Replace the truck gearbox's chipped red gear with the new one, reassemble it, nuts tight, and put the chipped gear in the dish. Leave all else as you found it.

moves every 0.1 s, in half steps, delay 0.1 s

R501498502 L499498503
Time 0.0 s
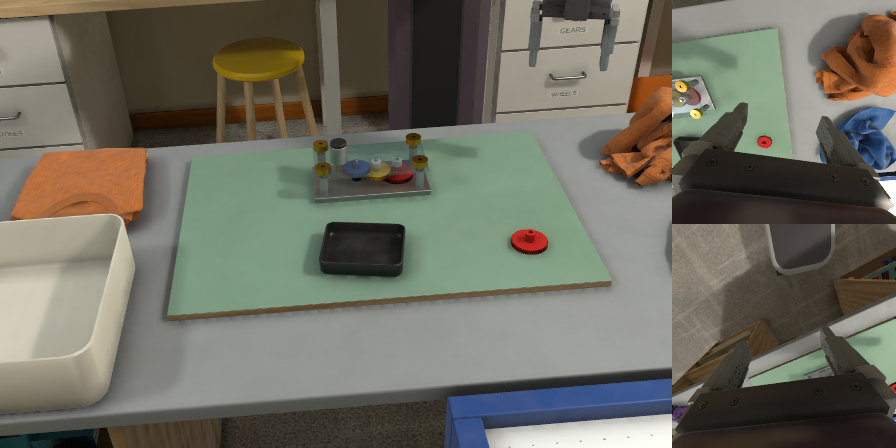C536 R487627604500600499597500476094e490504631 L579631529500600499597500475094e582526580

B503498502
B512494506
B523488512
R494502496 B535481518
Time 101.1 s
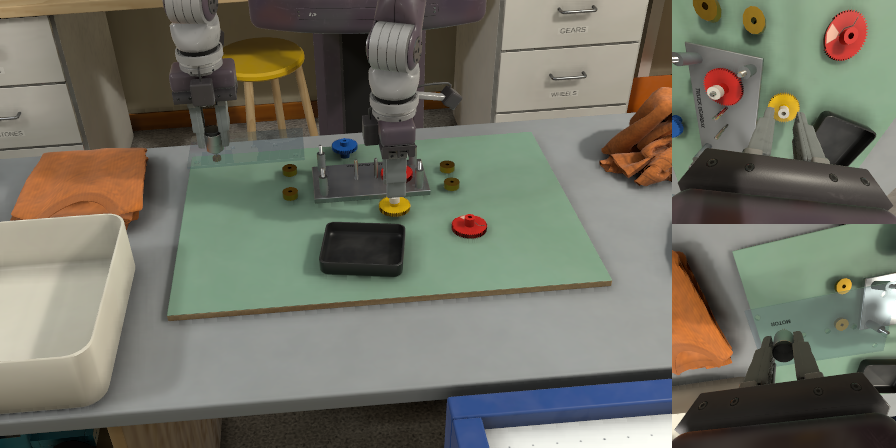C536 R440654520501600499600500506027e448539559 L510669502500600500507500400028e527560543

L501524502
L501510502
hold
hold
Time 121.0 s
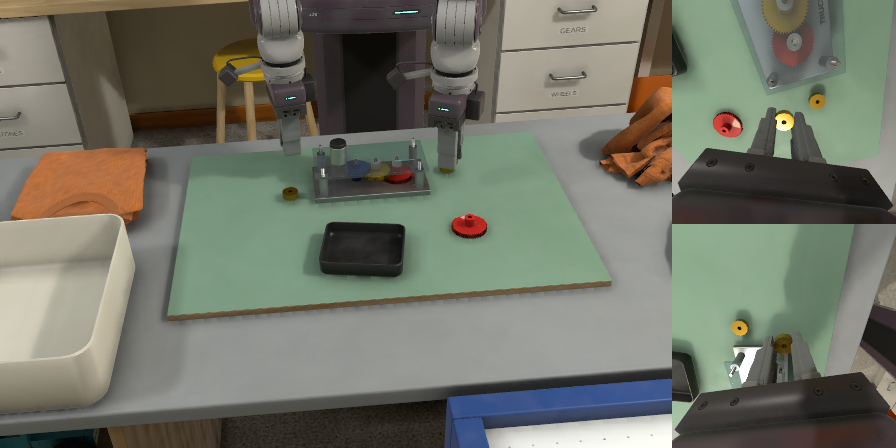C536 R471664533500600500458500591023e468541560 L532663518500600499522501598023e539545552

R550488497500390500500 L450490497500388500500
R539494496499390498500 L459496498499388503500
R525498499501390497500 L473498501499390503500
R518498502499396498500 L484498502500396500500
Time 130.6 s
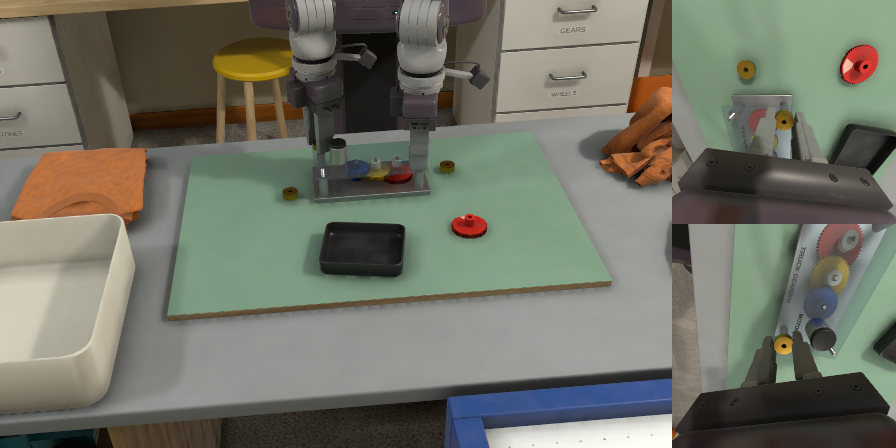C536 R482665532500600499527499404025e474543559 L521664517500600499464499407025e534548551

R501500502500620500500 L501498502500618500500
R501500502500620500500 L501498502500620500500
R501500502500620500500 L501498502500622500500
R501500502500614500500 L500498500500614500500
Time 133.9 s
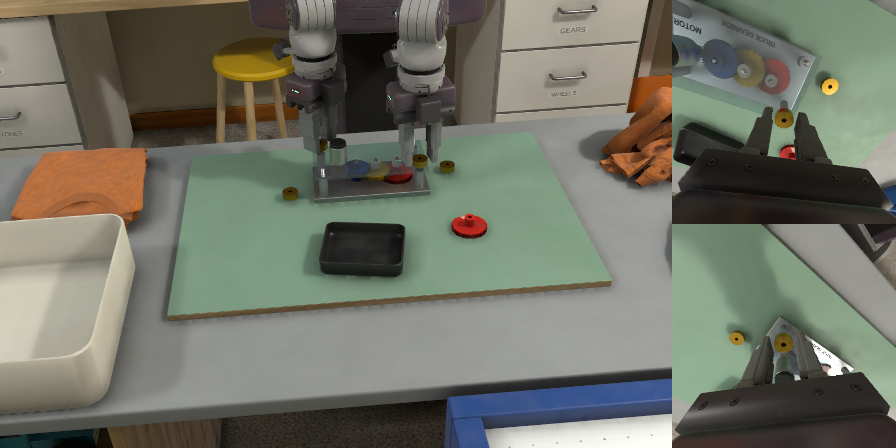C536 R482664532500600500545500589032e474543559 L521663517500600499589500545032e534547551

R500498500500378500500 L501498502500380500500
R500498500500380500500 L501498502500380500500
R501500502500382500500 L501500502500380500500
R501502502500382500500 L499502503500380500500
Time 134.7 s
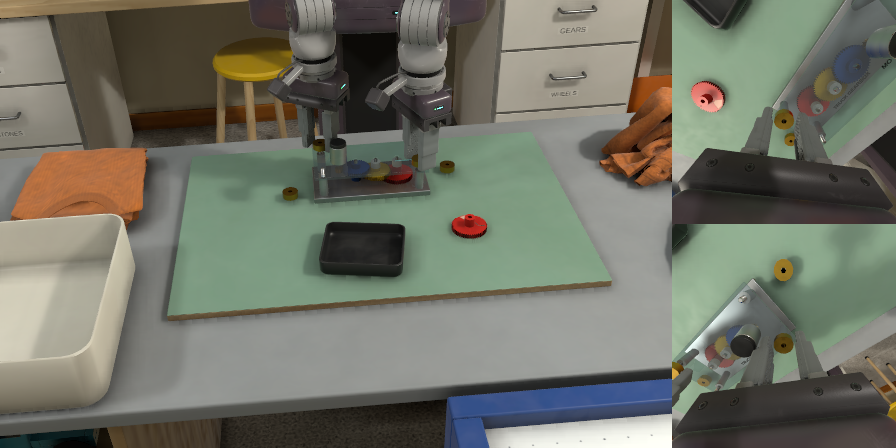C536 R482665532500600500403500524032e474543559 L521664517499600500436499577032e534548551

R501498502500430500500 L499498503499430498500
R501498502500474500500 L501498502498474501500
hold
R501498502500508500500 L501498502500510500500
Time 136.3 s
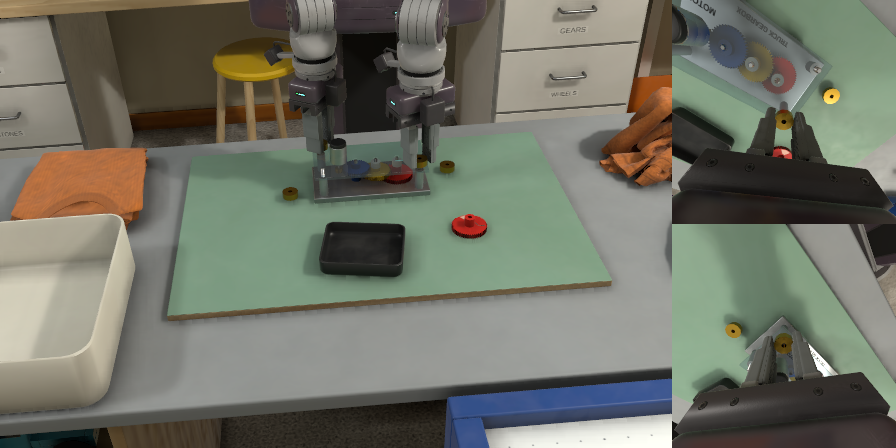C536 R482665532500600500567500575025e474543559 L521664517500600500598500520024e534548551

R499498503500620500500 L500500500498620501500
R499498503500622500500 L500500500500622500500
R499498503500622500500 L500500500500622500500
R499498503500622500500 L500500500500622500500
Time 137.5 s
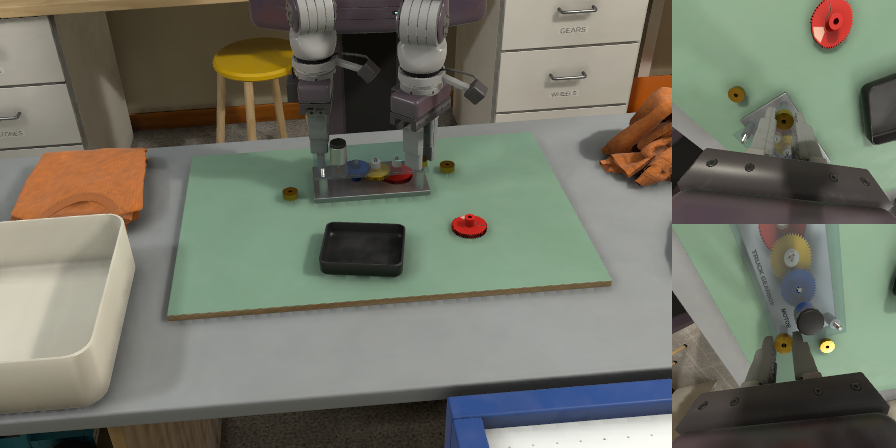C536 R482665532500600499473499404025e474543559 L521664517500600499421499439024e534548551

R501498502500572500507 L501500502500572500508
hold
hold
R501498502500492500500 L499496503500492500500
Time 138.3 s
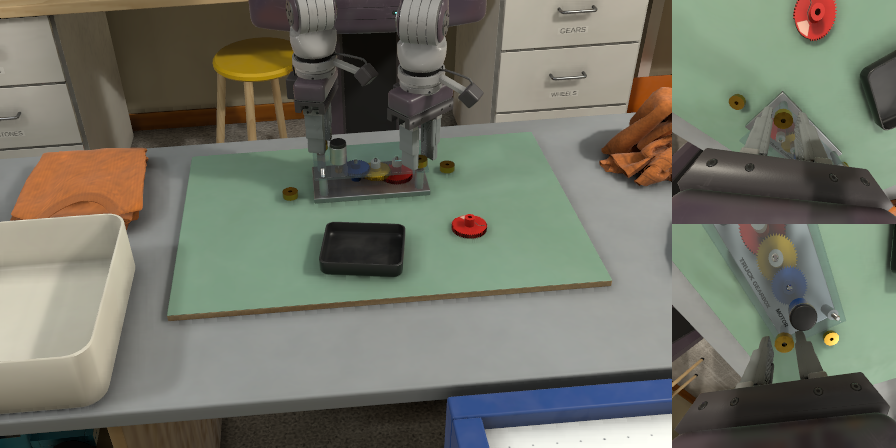C536 R482664532500600500498500400032e474543559 L521663516499600499439499421032e534547551

R501498502500380500500 L501498502500380500500
R500500500500378500500 L501498502500380500500
R498500501500380500500 L499498503500380500500
R499498503500378500500 L499498503500378500500
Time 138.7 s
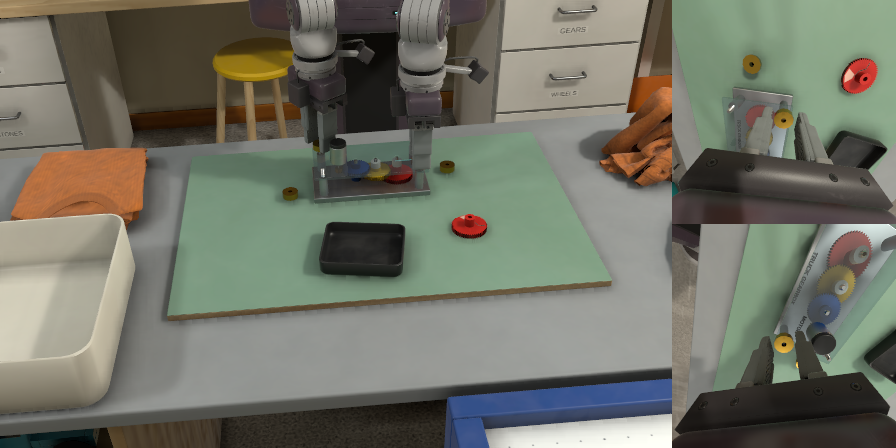C536 R482664532500600499578499437032e474543559 L521663517499600499524499403032e534547551

R501498502502380499500 L501498502500380500500
R501498502502378499500 L501498502500378500500
R501498502500380500500 L500498500500380500500
R501498502500380500500 L498498501500380500500
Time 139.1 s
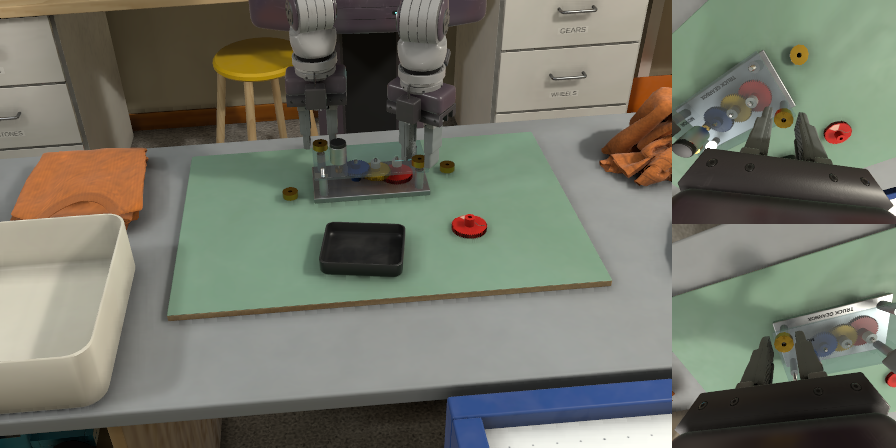C536 R482664532500600500598500521032e474543559 L521663516500600499591500459032e534547551

R499498503500380500500 L501500502500380500500
R499498503500378500500 L501500502500378500500
R501500502500380500500 L501498502500380500500
R501500502500380500500 L499498503500380500500
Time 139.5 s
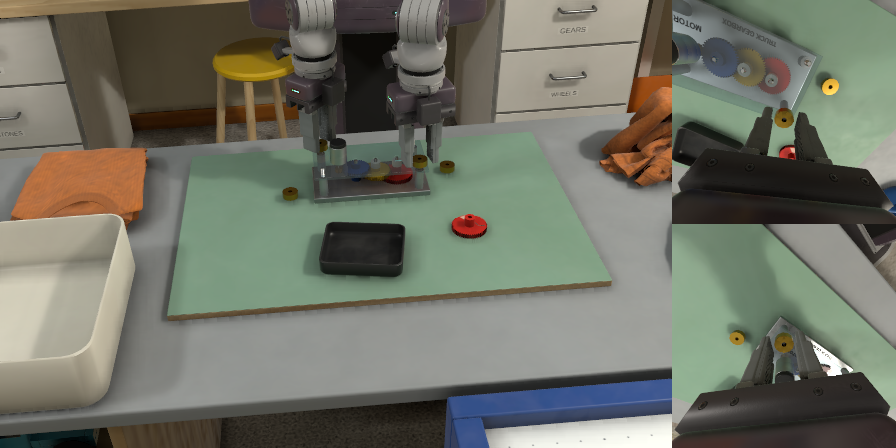C536 R482664532500600500545500589032e474543559 L521663516500600500589500545032e534547551

R501498502499380498500 L501498502500380500500
R501498502499382498500 L501498502500382500500
R499500503500378500500 L501500502500378500500
R498502501500378500500 L499502503500378500500
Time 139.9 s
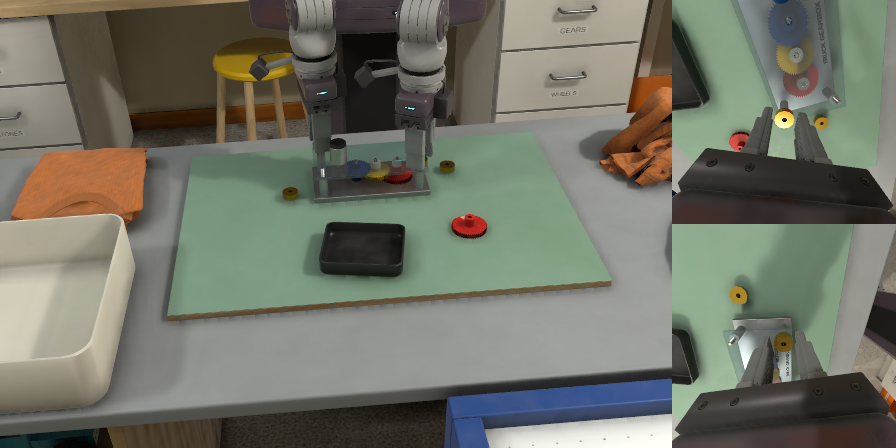C536 R482664532501600500458500591032e474543559 L521664516500600500521500598032e534547551

R500502500500378500500 L499502503500380500500
R501500502498380501500 L501500502499382498500
R501500502498380501500 L501500502499378498500
R501498502500388500500 L499498503498388501500
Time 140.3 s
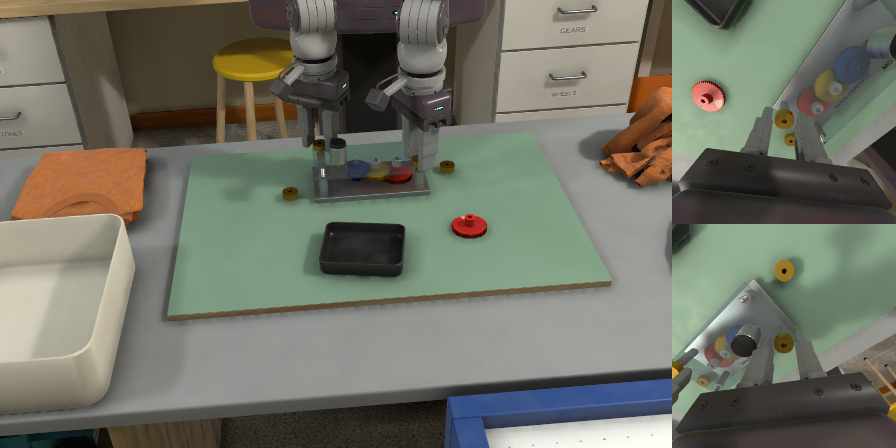C536 R482665532500600499403500524032e474543559 L521664517500600500436500577032e534548551

R501498502500430500500 L501498502498430501500
R499498503499474498500 L501498502500474500500
L501498502500496500500
L498498501
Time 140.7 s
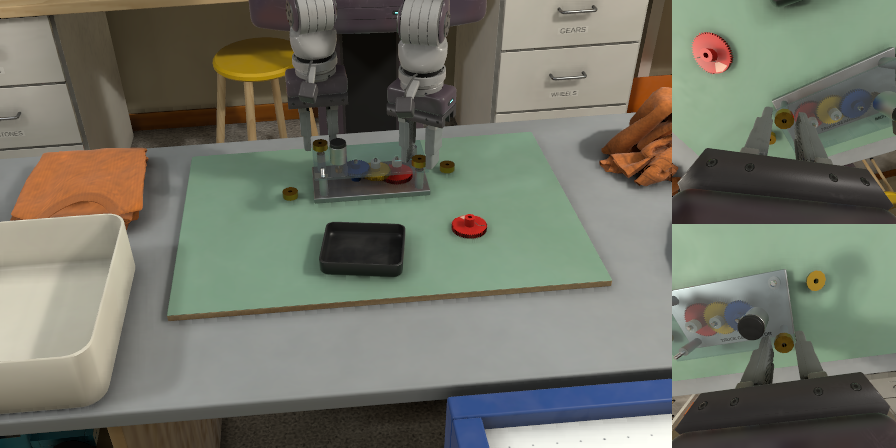C536 R482665532501600499400501492032e474543559 L521664517499600500415500553032e534547551

hold
hold
hold
R501498502500500500487 L501498502500500500487
hold
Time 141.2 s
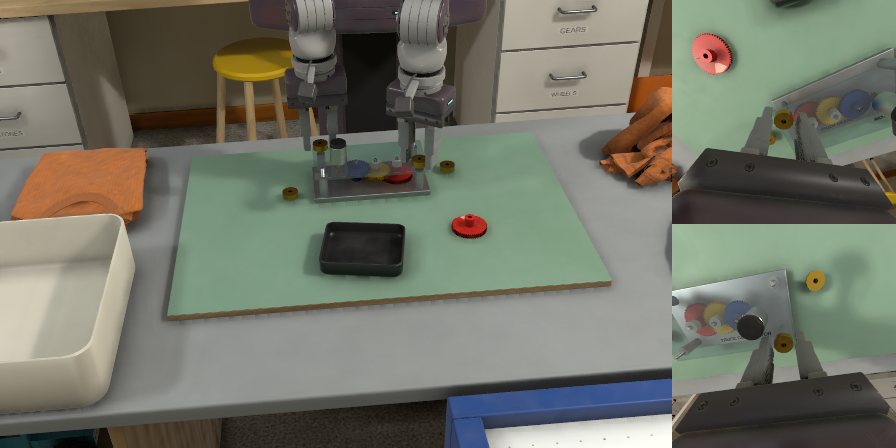C536 R482665532501600499400501492031e474543559 L521664517499600500416500554032e534547551

hold
hold
R500498500500526500500 L501498502500528500500
R500500500500574500500 L501498502500574500500
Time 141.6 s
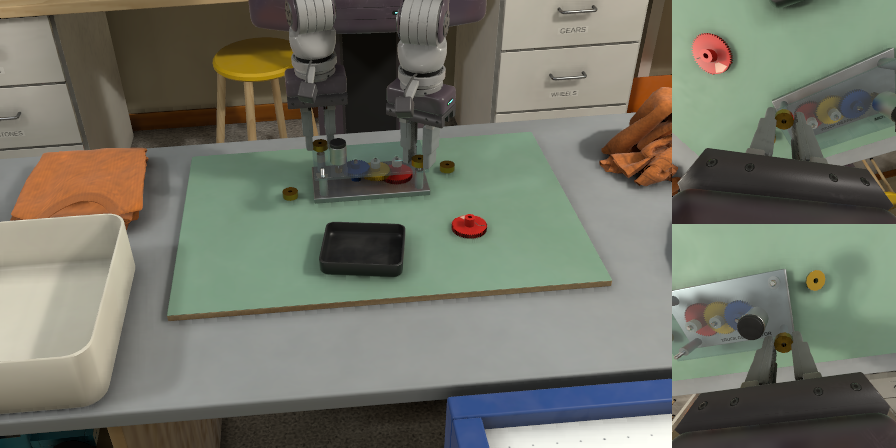C536 R482665532501600499400501500024e474543559 L521664517499600500420500560025e534547551

R501500502501608502500 L501498502500608500500
R501500502501618502500 L501498502500618500500
R501500502500622500500 L501498502500622500500
R501500502500620500500 L501498502500620500500
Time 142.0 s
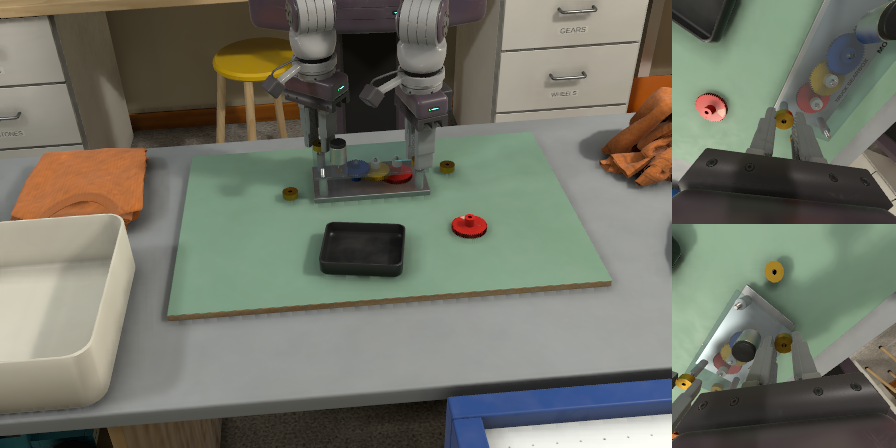C536 R482665532500600500433501574023e474543559 L521664517500600500491500600025e534548551

R501500502500620500500 L501498502500620500500
R501500502500620500500 L501498502500620500500
R501500502500620500500 L500500500500620500500
R501500502500622500500 L500500500500620500500
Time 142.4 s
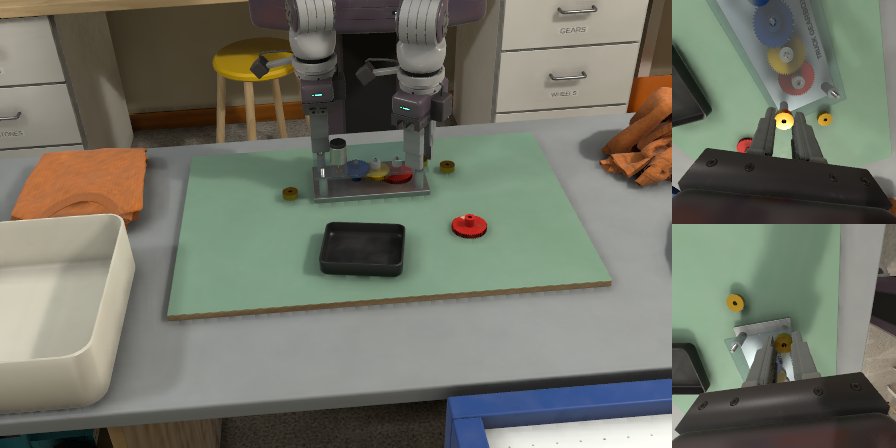C536 R482665532500600499516501599023e474543559 L521664517500600500572500569025e534548551

R501500502500622500500 L500500500500622500500
R501500502500622500500 L500500500500622500500
R501500502500622500500 L500500500500620500500
R501500502500620500500 L500500500500618500500
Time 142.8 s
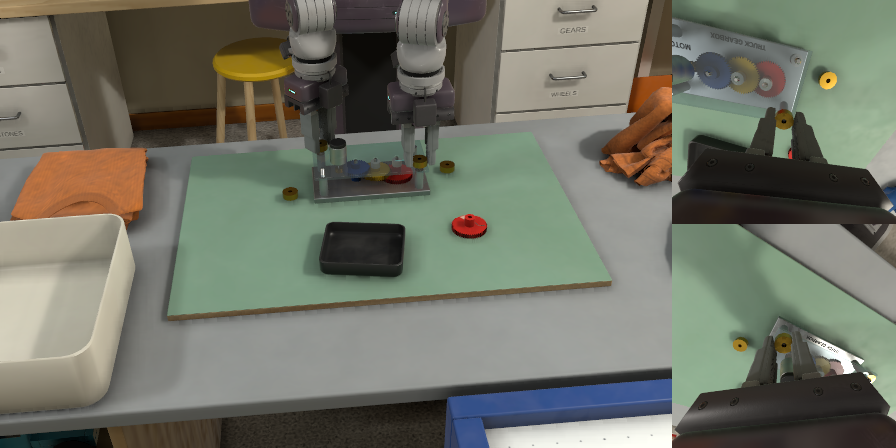C536 R482665532500600499587500549023e474543559 L521664517500600499599500487025e534548551

R501500502500620500500 L500500500500622500500
R501500502500620500500 L500500500498622501500
R501500502500620500500 L500500500499620503500
R501500502500620500500 L500500500500620500500
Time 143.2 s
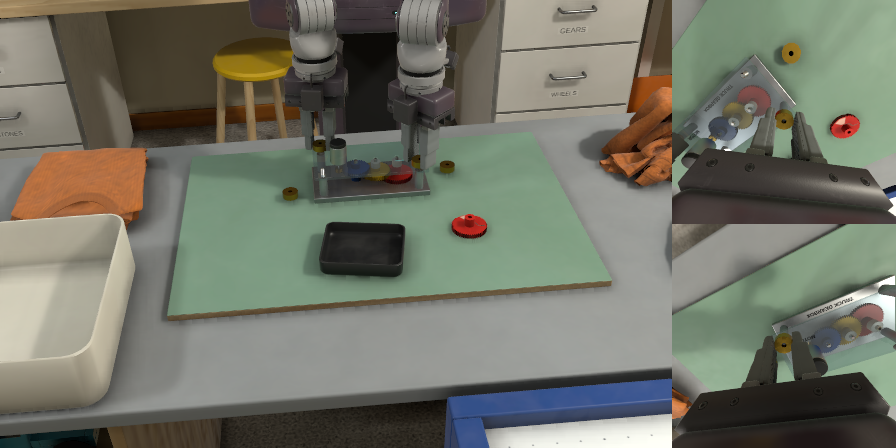C536 R482665532500600499592500461023e474543559 L521664517499600499551500414025e534547551

R501500502500618500500 L500500500500618500500
R501500502500620500500 L500500500500620500500
R501500502500620500500 L500500500498620501500
R501500502500618500500 L500500500498618501500
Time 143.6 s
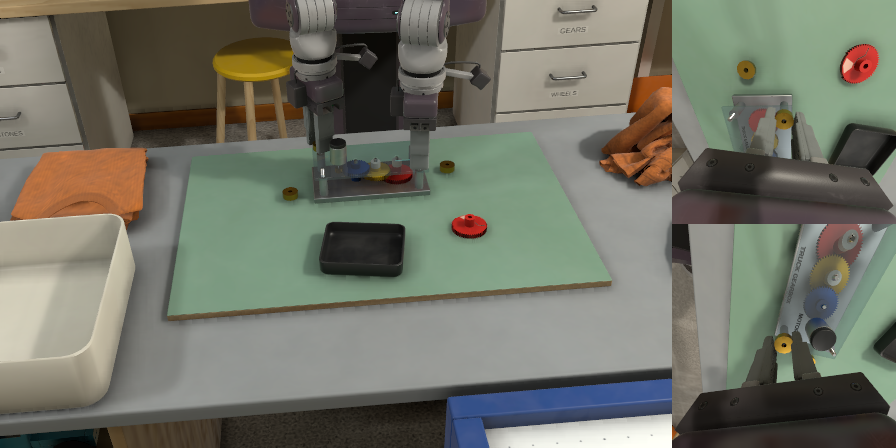C536 R482665532500600499528499404023e474543559 L521664517499600500465499406025e534548551

R501500502500622500500 L500500500498622501500
R501500502500620500500 L501500502498620501500
R501500502500622500500 L501500502498622501500
R501500502500622500500 L501500502500622500500
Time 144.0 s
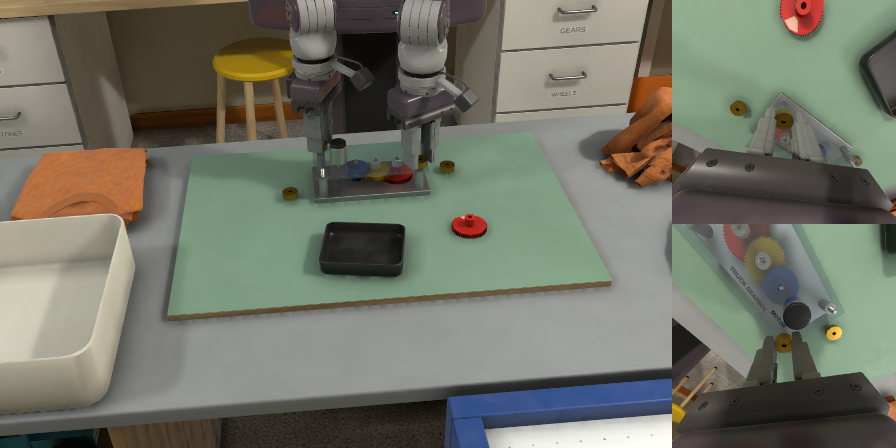C536 R482665532500600499443500418023e474543559 L521664517499600500405499469025e534548551

R501500502500594500510 L501500502500594500510
R501500502500546500509 L501500502500546500507
R501500502500512500500
hold
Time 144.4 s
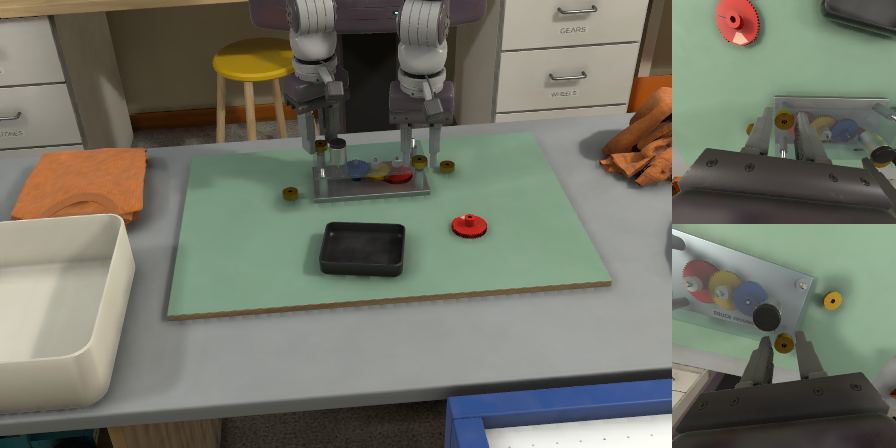C536 R482665532500600500413500450032e474543559 L521665517499600500401500512032e534548551

R499496503500472500500 L499496503498472501500
R499494503500424500500 L499492503498426501500
R501492502500392500500 L501492502500392500500
R501496502500382500500 L500496500502382499500
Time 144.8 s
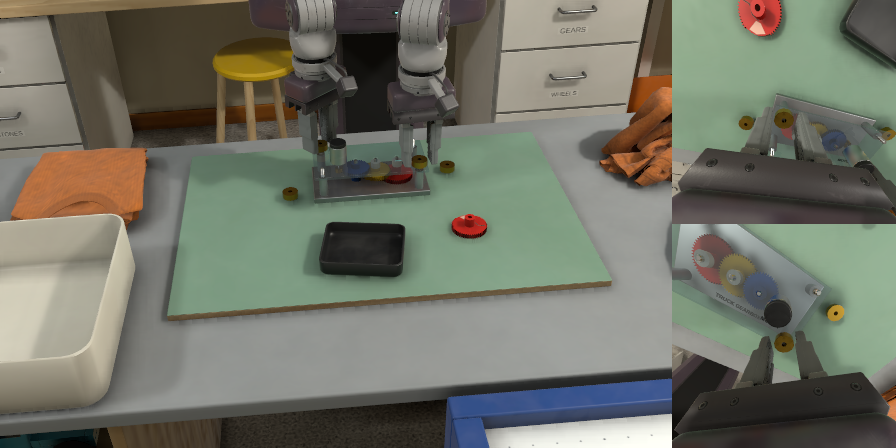C536 R482664532500600500446500416032e474543559 L521664517499600499406499465032e534547551

R500498500500382500500 L500498500500380500500
R500498500500378500500 L501498502500378500500
R501498502500378500500 L501498502500378500500
R499498503500380500500 L499498503500380500500
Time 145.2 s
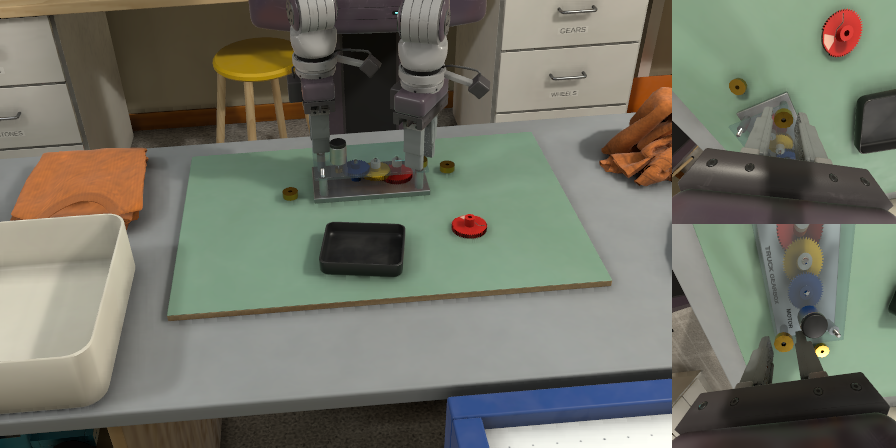C536 R482664532500600499532499405032e474543559 L521663516499600499469499405032e534547551

R499498503500380500500 L499498503500380500500
R501498502502380499500 L501498502500380500500
R501500502502380499500 L501498502500380500500
R500500500500380500500 L501500502500380500500
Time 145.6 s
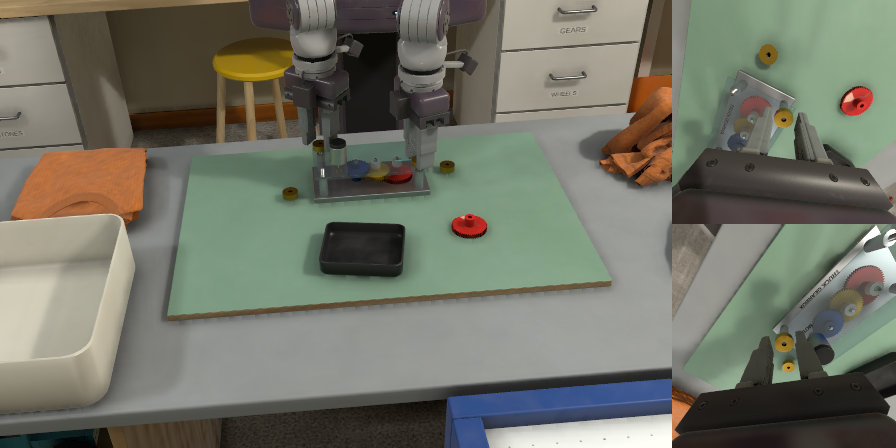C536 R482664532500600500594500465032e474543559 L521663517499600499555499416032e534547552

R501498502499380498500 L501498502500380500500
R501498502500378500500 L501498502500378500500
R499498503500380500500 L498498501500380500500
R499498503500380500500 L498498501500382500500
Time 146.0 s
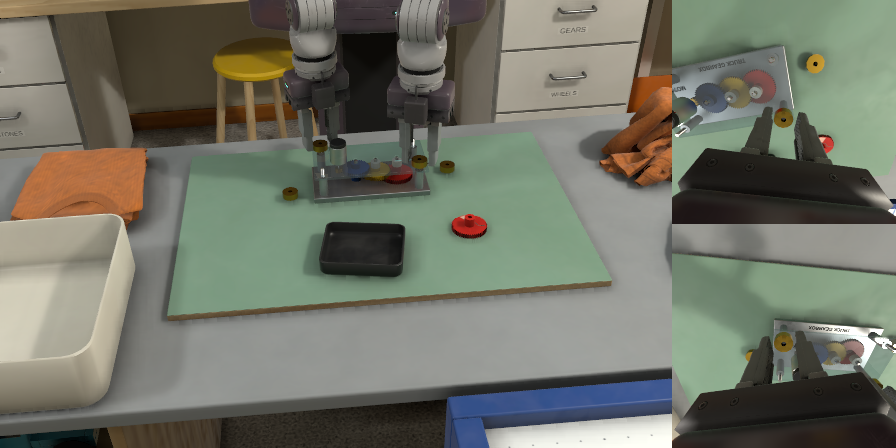C536 R482664532500600500585500552032e474543559 L521663517500600499600500491032e534547551

R500498500500380500500 L501498502501380502500
R501498502500378500500 L501498502501378502500
R501500502500380500500 L501500502500380500500
R501502502500380500500 L501502502500380500500
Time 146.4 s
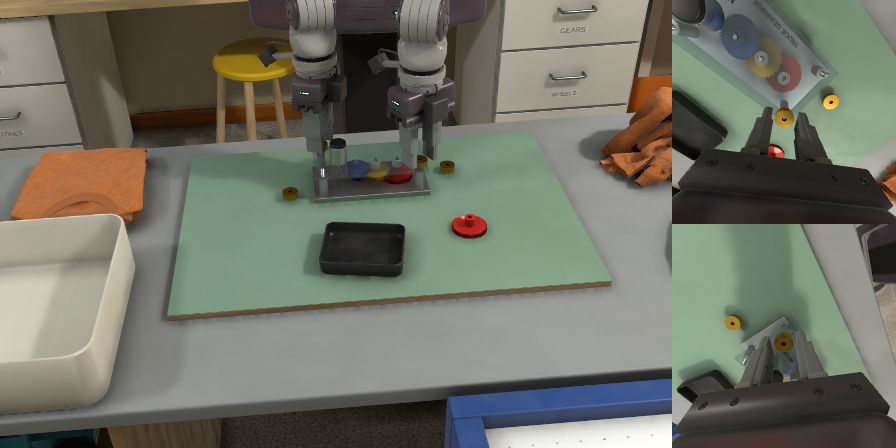C536 R482664532500600500513500599032e474543559 L521663516500600500570501572032e534547551

R501502502500380500500 L499502503500380500500
R499500503499380498500 L499502503500380500500
R499500503499378498500 L501500502500378500500
R501500502500380500500 L501498502500380500500
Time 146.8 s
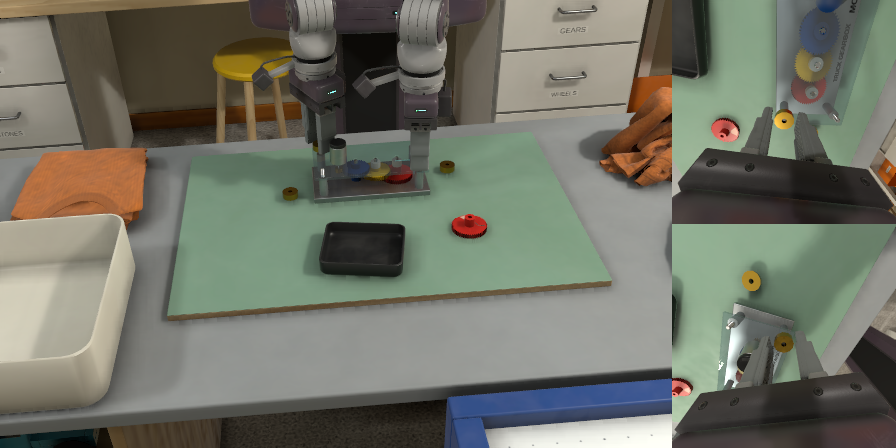C536 R482665532501600500430501571032e474543559 L521664517499600500487500599032e534548551

R501498502500408500478 L501498502500408500478
R500498500500454500500 L501498502499454498500
hold
hold
